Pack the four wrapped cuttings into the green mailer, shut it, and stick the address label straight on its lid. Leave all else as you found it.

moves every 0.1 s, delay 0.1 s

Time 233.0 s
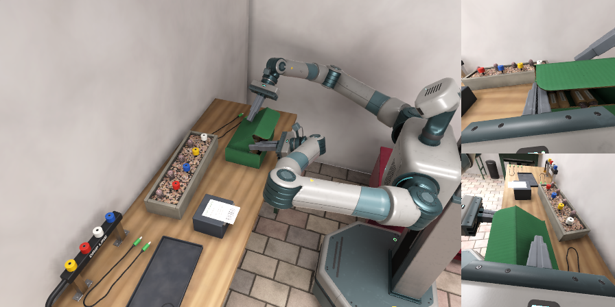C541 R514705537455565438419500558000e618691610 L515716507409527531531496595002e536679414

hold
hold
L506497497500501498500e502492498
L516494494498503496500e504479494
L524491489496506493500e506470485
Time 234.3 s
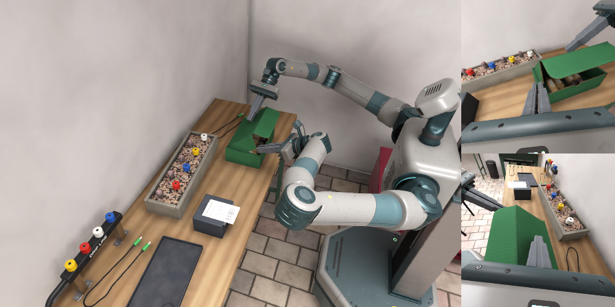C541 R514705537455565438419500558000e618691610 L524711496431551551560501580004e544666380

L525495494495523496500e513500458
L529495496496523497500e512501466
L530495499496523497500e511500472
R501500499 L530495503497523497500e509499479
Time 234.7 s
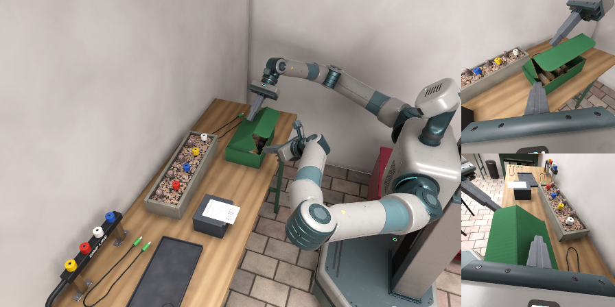C541 R514705537455565438419500558000e618691610 L532710495449558564579502562000e549666368

R502501498 L528496508497524497500e507498487
R503503498 L526497514498524498500
R504504498 L524497521498524499500
R504505498 L522497528499524499500
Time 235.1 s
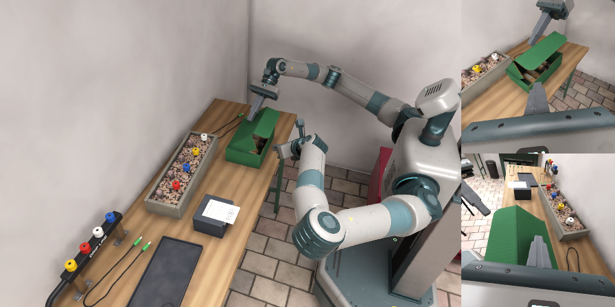C541 R515706537455565438419500559000e618692610 L540709498469561573592501538000e551665365

R504505498 L520498534500524500500
L519499537500524500500e487503530
R502503499 L518499538500523500500
L517499536500522500500
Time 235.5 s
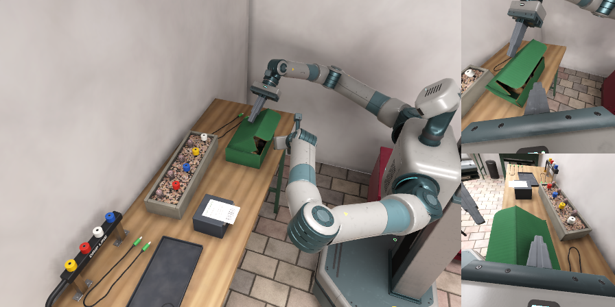C541 R516707537455564438419500559000e619692611 L546708509490562578599501512000e547665373

L515499532501520500500
L512499523501515500500
L507499513
hold
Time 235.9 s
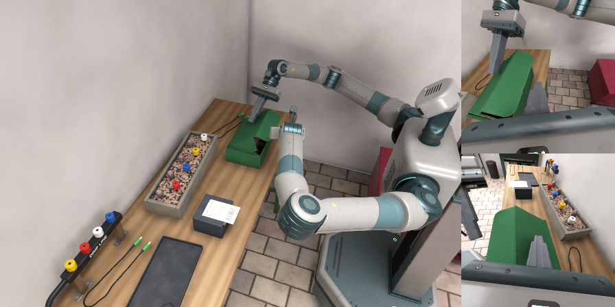C541 R516707537455564438419500558000e619692611 L550708520507562578600500491000e542669382

L502499500500501500500
hold
hold
hold
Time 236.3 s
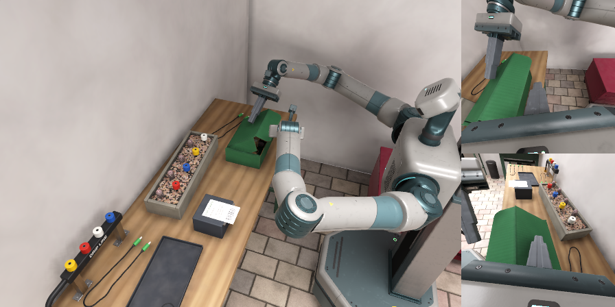C541 R516707537455564438419500558000e619692611 L551708520509562578599500489000e542670383

hold
hold
L500500500
L499500501
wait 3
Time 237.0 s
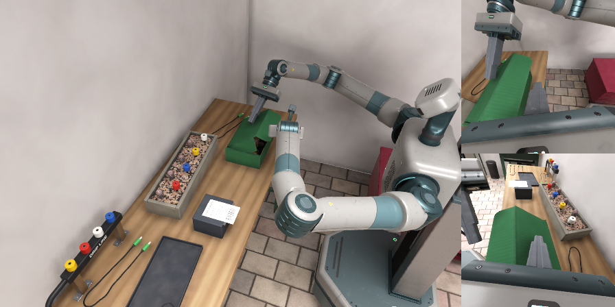C541 R516707537455564438419500558000e619692611 L550708521509562578599500489000e542670383

hold
L494497502
L487496504
L483497506
R501500499500499500500 L485500506
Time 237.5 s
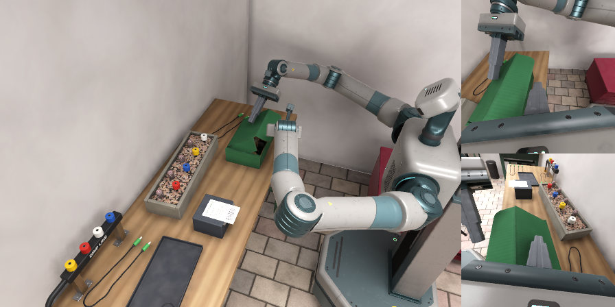C541 R516707537455564438419500558000e619692611 L547708522509562578599500489000e541671384

L488505505
L491509503
R502501499 L492512503
L492512503e498506503
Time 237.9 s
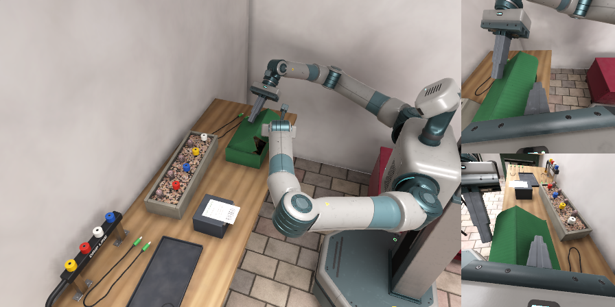C541 R515707537455564438419500558000e619693611 L543710523509562578599500488000e540674385

L491512503
L490511503
L490510504
L489509504
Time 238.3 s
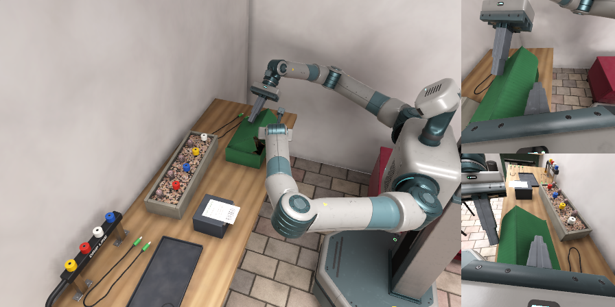C541 R515707537455564438419499558000e619693611 L540715524509562578599500488000e539676387

L488508504
L487507505
L487506505
R502502499 L487504505
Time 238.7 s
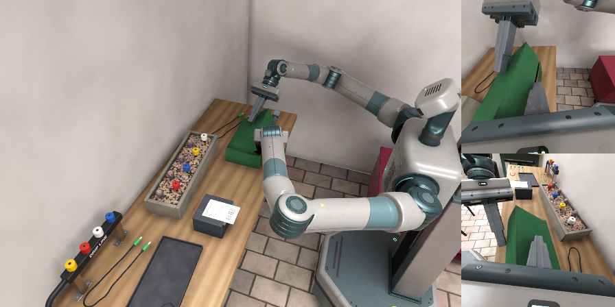C541 R515707537455564438419500558000e619693611 L537717525509562578599500488000e538678388

R504504498 L491503504
R505508497 L495502502
R507511497
R507512496 L500499499
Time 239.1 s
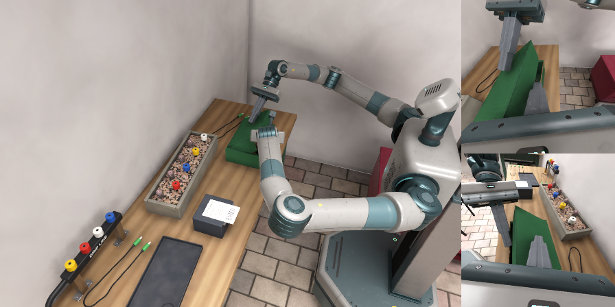C541 R516708536455564438419500558000e620694611 L534719526509562578599500488000e538680389

R507513497 L501499499
R506513497 L502498498
R506514497 L504498498
R505514497 L505496495
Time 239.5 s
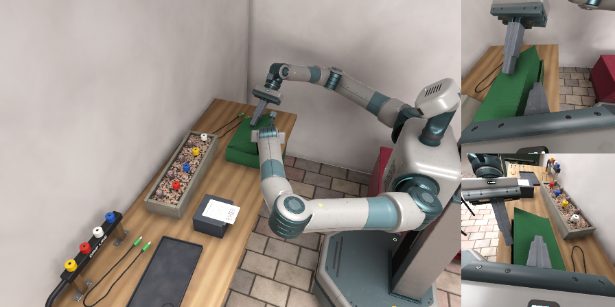C541 R518711536455564437419499558000e621695613 L535719526509562578599500488000e538680389

R504513497 L508492488501499500500
R503512498 L510486478501498499500
R502509498 L509482464502496495500
R502509498 L503479453504493491500
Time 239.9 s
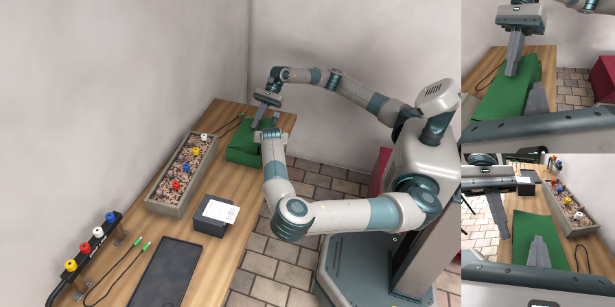C541 R519715535456564437418500558000e622697613 L538716520508561579600499490000e540678383

R502511498 L494479448505490487500e516508443
R502514498e502504501 L487481447506487484500e519511441
R502516499 L484483449506486482500
R502516500 L482484450506486481500
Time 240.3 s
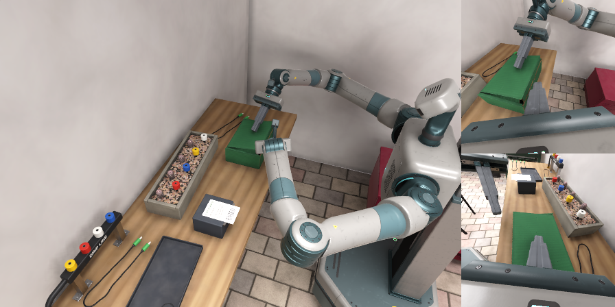C541 R520719534456564437418500558000e623698614 L536710503507554584598483503000e547681363

R502514500 L482485450507486481500
R501511501 L481486450507486482510
R501508501 L481489449507485482507
L481489449506486482505
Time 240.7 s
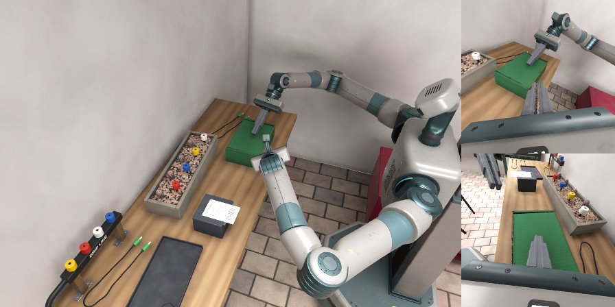C541 R520721534455564437418500558000e623700614 L530705486503545589591462516004e556687347

L481492450506486481500
L480494450506486481507e531512462
R500505501 L480496450506485481500e533510463
L480497450506485482506e533509466
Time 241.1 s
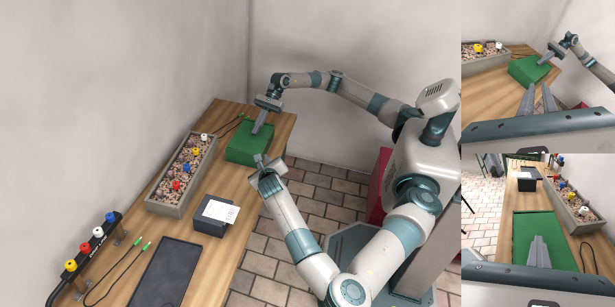C541 R520721535455564437418500558000e623700614 L524703469497538592577442527018e568691334

L480498450506485482500e534510467
L480500450507486482504
L479501449507486482500
L480502449507486482500
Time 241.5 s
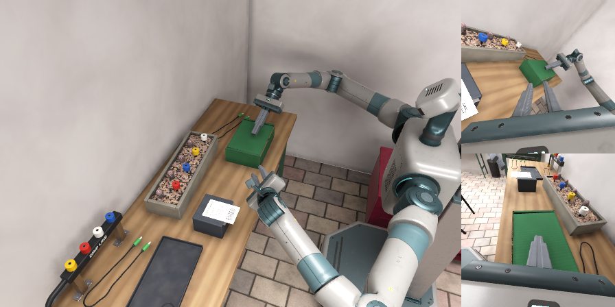C541 R520721534455564437418500558000e623700614 L518703452488531594558425532028e580695323

L479503449506485481500
L480505449506485481500
L480506449506485481500
L480507449506486482500
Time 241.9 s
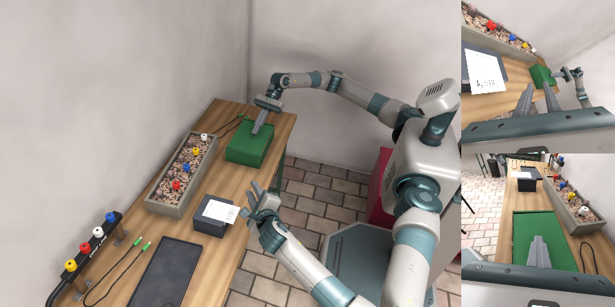C541 R520721534455564437418500558000e623700614 L512705434478527594535412533028e591697316

L479507449506486482500
L479507450506486483500
L482507456505487484500
L486506464504489487500
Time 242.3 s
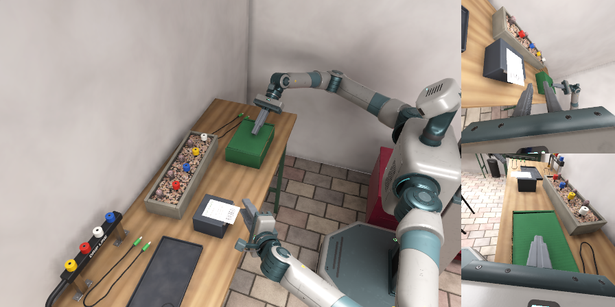C541 R520721534455564437418500558000e623700614 L506707417468525592512405530028e600698312

L492504478
L496502490501497496500
hold
hold
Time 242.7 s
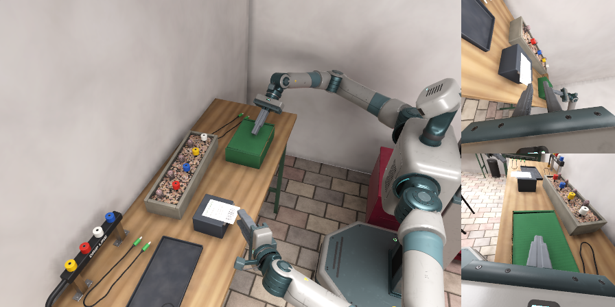C541 R520721534455564437418500558000e623700614 L504709411465525590503404528028e602698311

hold
hold
hold
L501498501
L501498502
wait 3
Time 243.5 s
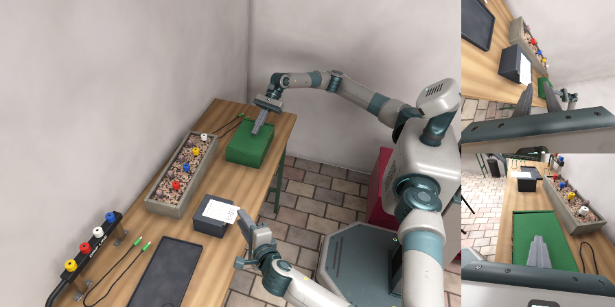C541 R520721534455564437418500558000e623700614 L503708411465525590503404528028e602698311

R501496501 L500507502503499497500
R501487502 L500515504507498494500
R500476506 L499524505511496490500
R501468511 L499527506513496489500
R501469523 L498528509513496488500
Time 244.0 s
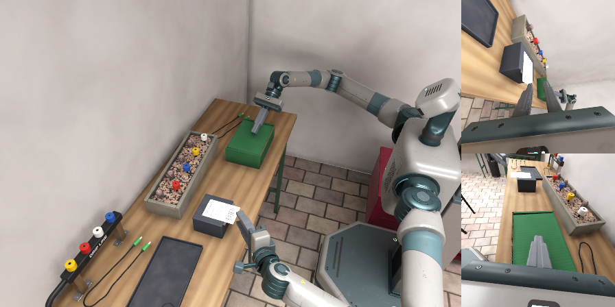C541 R519717535456564438418500558000e623697614 L503714413464520591495402519028e602699311

R501473535 L496525514511497490500
R500479544 L493518519508497493500
R501483546 L492510523504498496500
R501487540 L493503523
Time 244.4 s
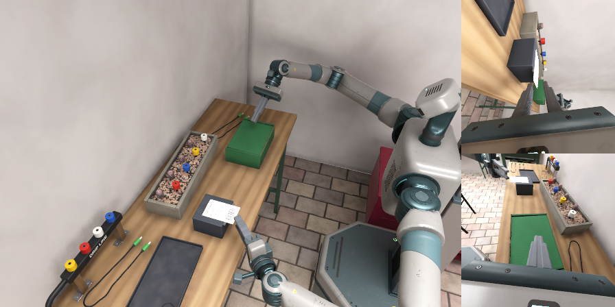C541 R519709546456564438418500558000e625694615 L501722417463512592485401506028e598700313

R501490532 L494500521
R501494519 L496499515
R501497509
hold
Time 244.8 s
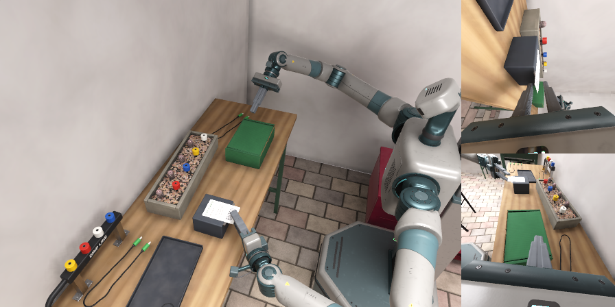C541 R518706556456564437418500558000e626693615 L498722423462512592484401506028e594701315

L501498500500500500472
hold
hold
hold
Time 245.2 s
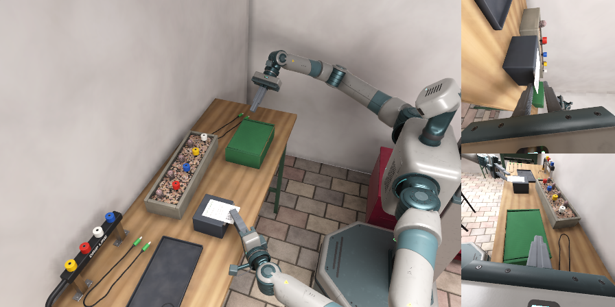C541 R518706556456564438418500558000e626693615 L498722423462512592484402506028e594701315

hold
hold
L502498500
L507491498
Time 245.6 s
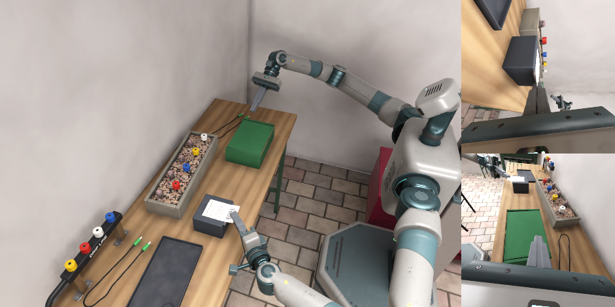C541 R518706556456564438418500558000e626693615 L498722423462512592484401506000e594700315

L512482496
L517470494
L516462495
L513453499501500501500
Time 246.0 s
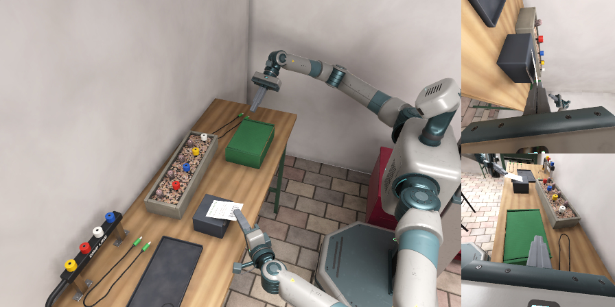C541 R518706556456564438418500558000e626693615 L502715422462512592484402506000e598699313

L510447507502500501500
L511448523504500501500
L515456540506501501500
L518468556507501502500
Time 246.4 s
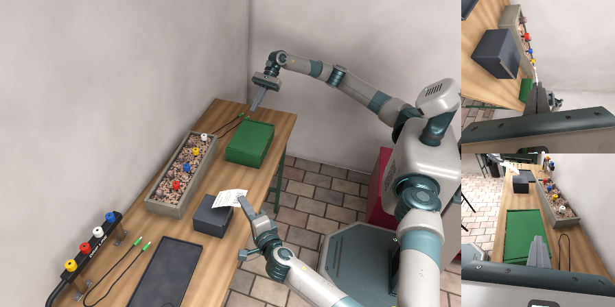C541 R518706556456564438418500558000e626693615 L505698428462508592485401502000e598698313

Re498501498 L520478565507501502500e467497518
Re498501498 L521484568507500502500e463495522
L522487569506500502500
L522490569505500501500
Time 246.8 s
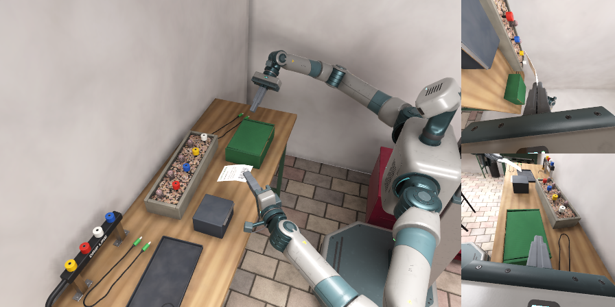C541 R518706556456565438418500558000e626694615 L510692450462500593487401495000e587697319

L521492570504501501500
L521495570503501500500
L521497570
L521500569
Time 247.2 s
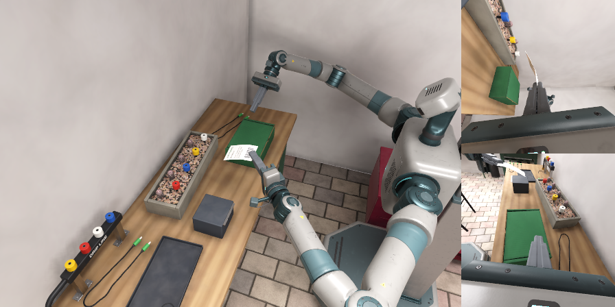C541 R518706556456565438418500558000e626694615 L516691473463496593488401491000e570693331

L522503569499500499500
L521507569497500498500
L521509569495500498500e458473568
L521512568493500497500e463469571
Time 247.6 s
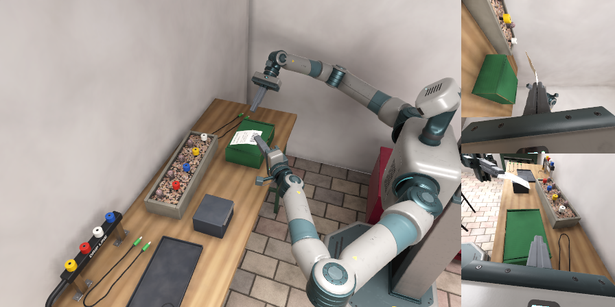C541 R518706557456565438418500558000e626694615 L521693497463499593486401493000e554686349

L521515567492500497500e468467574
L520517566491500496500e473468575
L519517562491500497500e479470574
L516515552492500497500e485477563
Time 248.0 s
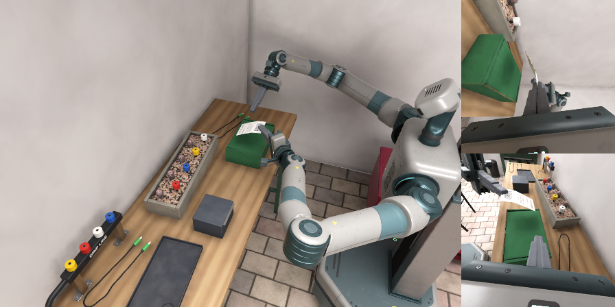C541 R518706557456564438418500558000e626694615 L526698519464509593481402502000e544676373

L513511539494500498500e491482549
L508507523e495490530
hold
hold
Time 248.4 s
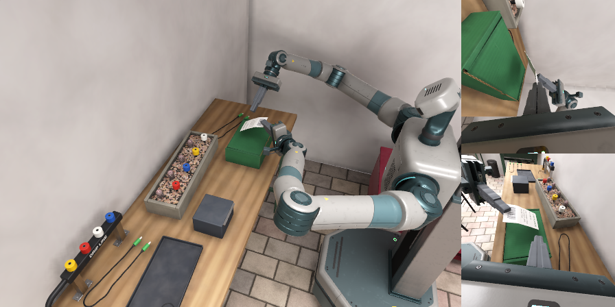C541 R518706557456564438418500558000e626694615 L529701530464515592479402508000e541671386

hold
hold
hold
L500498498
hold
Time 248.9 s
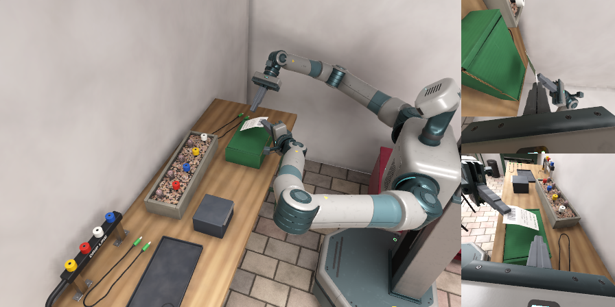C541 R518706557456564438418500558000e626694615 L529701530464515592479402507000e541671386

hold
hold
hold
R496502490 L499509499501501502500
R490506480 L497519499502501505500
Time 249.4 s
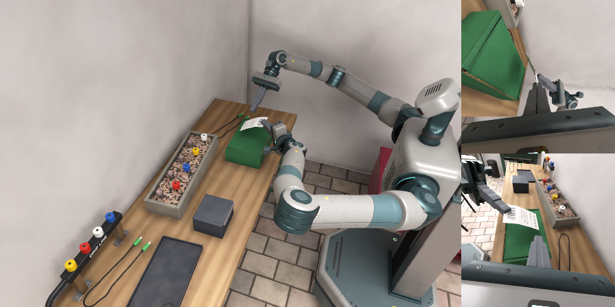C541 R518706556456564438418500558000e626694615 L529701530464514592480402507000e541671386

R483510468e482500489 L495529499503501507500
R479513461e478503486 L494531498503500507500
R478514457e473503483 L496528499503500506500
R479515458e475507483 L498523499502500504500
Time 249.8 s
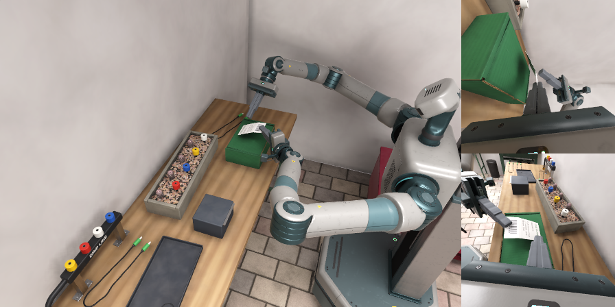C541 R512710545456564438418500558000e619694611 L527712529464509593487401505000e538685385

R483517465 L500519500
R488520475 L501517499501500502500
R494521486 L502511499
R497520494
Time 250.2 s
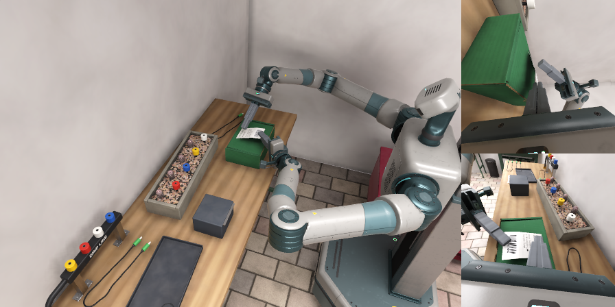C541 R508717535456565438418500558000e614697607 L527718529464507593490401504000e537692385

R500517498
R501513500 L501499500500500500510
L501499500500500500508
L501499498
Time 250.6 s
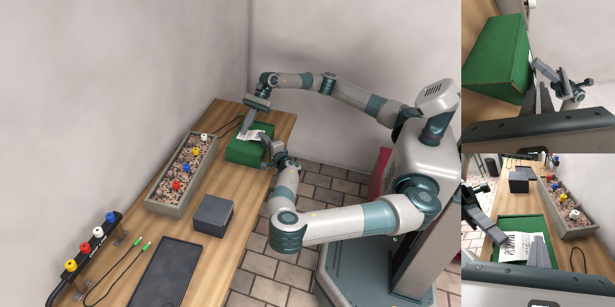C541 R507721534455564437418500558000e614699607 L527718529464507593490401504006e537693385

L504498491
L506497481
L508495471e507495473
R501503499 L506493464499500499515
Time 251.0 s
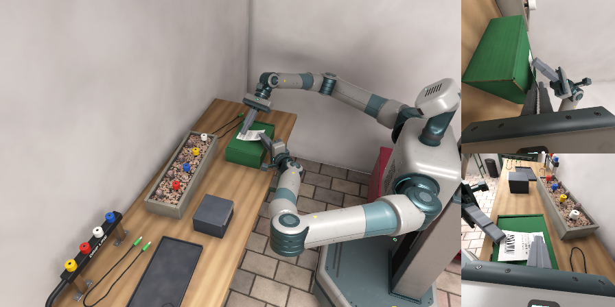C541 R507721535455564437418500558000e614700607 L529717524464507593490401504006e539692381

R503497498 L500489460498500497500
R507491497 L493485456497499494524
R516490493 L485482452496498492500
R524491490 L481478449496497491515
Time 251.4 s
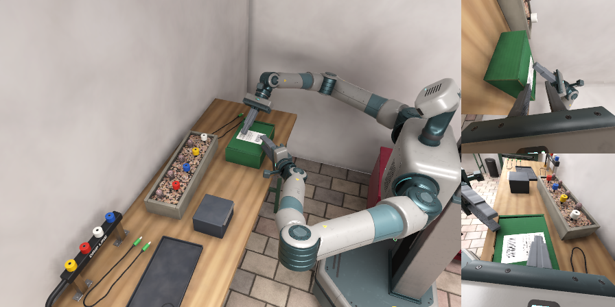C541 R509719534456564438418500558000e615698608 L527714510463511592485401506038e545686366

R525500490 L479476449495497491500e531465450
R518506493 L479478452495498491507e532464457
R510510496 L482481460496498492500e529467466
R504511498 L486486470497499494500e523474476
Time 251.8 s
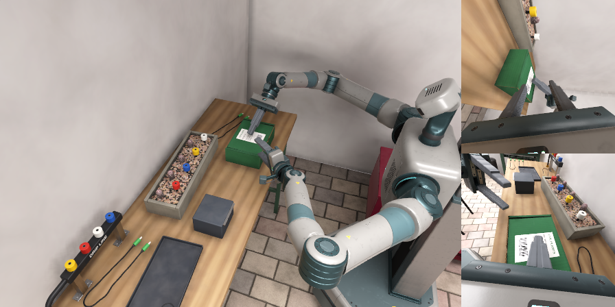C541 R516720531455564438418500558000e619699611 L521707494462519591474404510060e556675350

L492491482498499496500e513485489
R502503500 Le506490495
R504497499 L499499498
R508491498 L500500500
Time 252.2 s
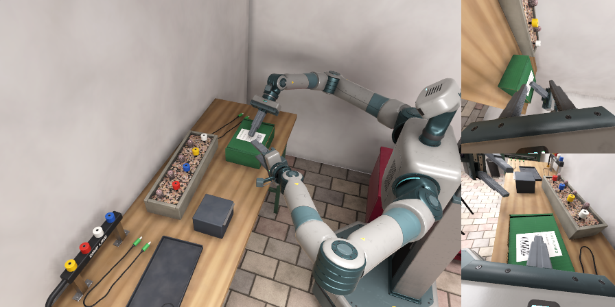C541 R516721531455564437418500558000e619700611 L519704489462522590471405511060e560671347

R517489493
R525491490
R525499489
R519506492
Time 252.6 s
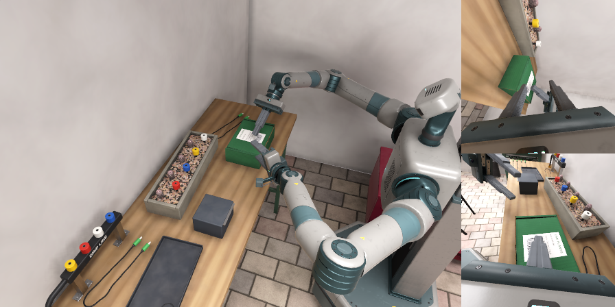C541 R523719529456565438419500558000e623698614 L519704489462522590471405511060e560670347

R510510496
R505511498
R502508500
R502502500
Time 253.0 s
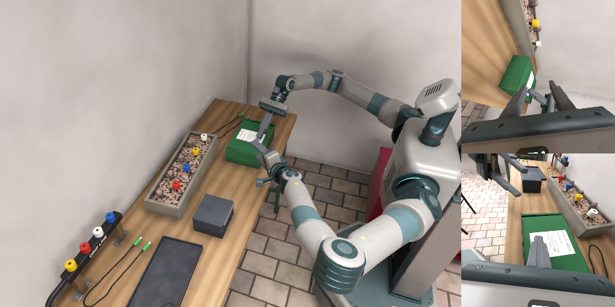C541 R525722528455564437418500558000e624700615 L519705489462522590471405511060e560670347

R501492500e498494499
R502479502500500500510e499485499
R505464508e502481501
R513456517500501500525
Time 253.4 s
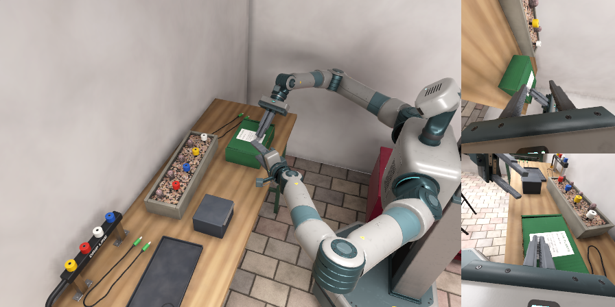C541 R525717529456564437418500558010e625696615 L519705489462522590471405511060e560671347

R521457531
R528463542500500500519
R532468550
R533471550500499500510
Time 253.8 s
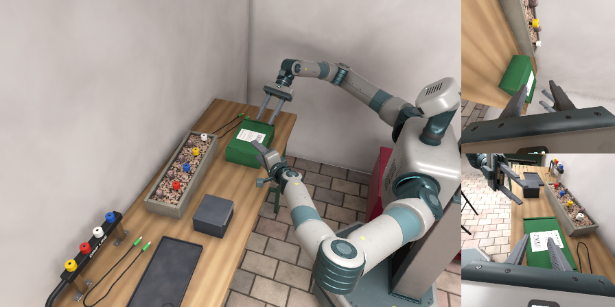C541 R532704541455564438419500558050e633692619 L519705489462522590471405511060e560670347

R529475543
R523481532
R514488519
hold
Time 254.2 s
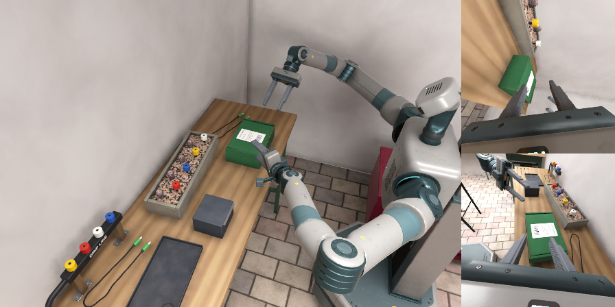C541 R540697554455564437419500558060e642691623 L519705489462522590471405511060e560670347

hold
hold
hold
hold
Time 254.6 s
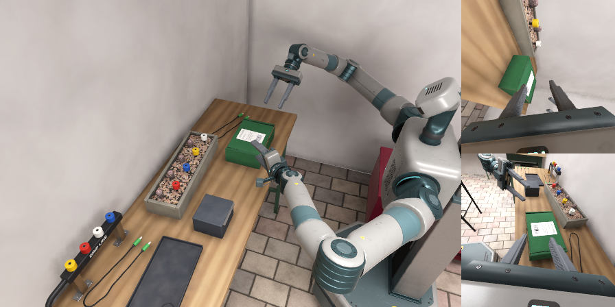C541 R540697554456564437418500558060e642690623 L519705489462522590471405511060e560670347

hold
hold
hold
hold
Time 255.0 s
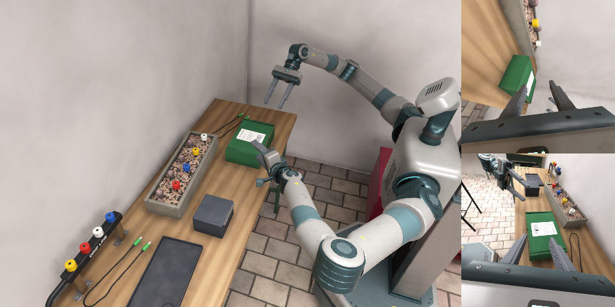C541 R540697554456564438418500558060e642690623 L519705489462522590471405511060e560670347

hold
hold
hold
hold
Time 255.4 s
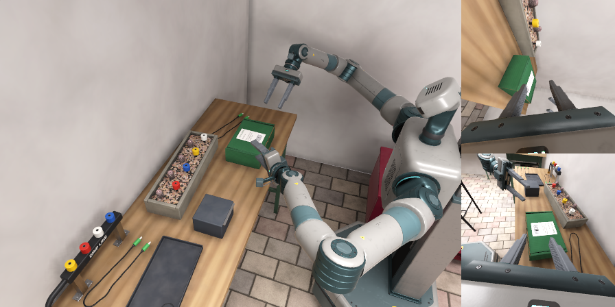C541 R540697554456564438418500558060e642690623 L519705489462522590471405511060e560670347

done
